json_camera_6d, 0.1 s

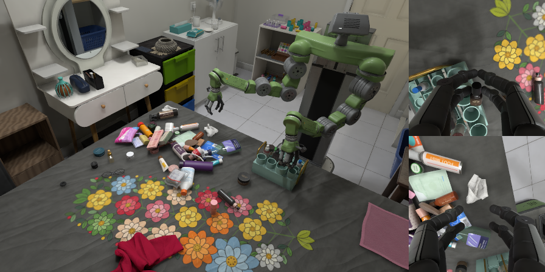R 65 -171 1788, -3 79 62, 83 -32 45, 47, tips 19 -32 146, 18 31 146, -18 32 147, -18 -32 146. L 443 154 1402, 4 92 40, -85 24 -47, 0, tips 18 8 145, 18 -5 146, -18 -16 147, -18 15 147. Base. Camera 1163, 3 -79 -62
{"right": {"position": [0.065, -0.171, 1.788], "rotation": [-0.556, -0.526, 0.643, 0.831, -0.323, 0.454], "gripper": 0.047, "thumb": [0.019, -0.032, 0.146], "index": [0.018, 0.031, 0.146], "middle": [-0.018, 0.032, 0.147], "ring": [-0.018, -0.032, 0.146]}, "left": {"position": [0.443, 0.154, 1.402], "rotation": [0.531, 0.320, -0.785, -0.846, 0.244, -0.474], "gripper": 0.000, "thumb": [0.018, 0.008, 0.145], "index": [0.018, -0.005, 0.146], "middle": [-0.018, -0.016, 0.147], "ring": [-0.018, 0.015, 0.147]}, "base": [0.000, 0.000, 0.000]}

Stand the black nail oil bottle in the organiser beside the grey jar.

{"right": {"position": [0.065, -0.171, 1.788], "rotation": [-0.556, -0.527, 0.643, 0.830, -0.322, 0.454], "gripper": 0.047, "thumb": [0.019, -0.032, 0.146], "index": [0.018, 0.031, 0.146], "middle": [-0.018, 0.032, 0.147], "ring": [-0.018, -0.032, 0.146]}, "left": {"position": [0.469, 0.111, 1.400], "rotation": [0.371, 0.173, -0.912, -0.927, 0.121, -0.355], "gripper": 0.000, "thumb": [0.018, 0.006, 0.145], "index": [0.018, -0.003, 0.145], "middle": [-0.018, -0.010, 0.145], "ring": [-0.018, 0.009, 0.145]}, "base": [0.000, 0.000, 0.000]}
